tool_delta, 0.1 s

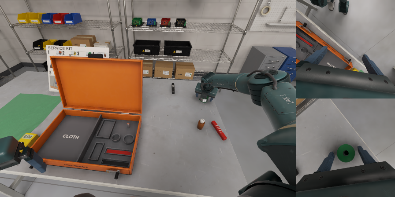R 351 539 652, 24 88 41, 86 0 -51, 74. L -334 367 130, 0 100 1, -92 1 -40, 110. Base. Head -24 40. Camera 562, 0 64 77, 100 0 0

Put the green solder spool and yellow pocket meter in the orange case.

R500500500500500500496 L500500500 B500500500
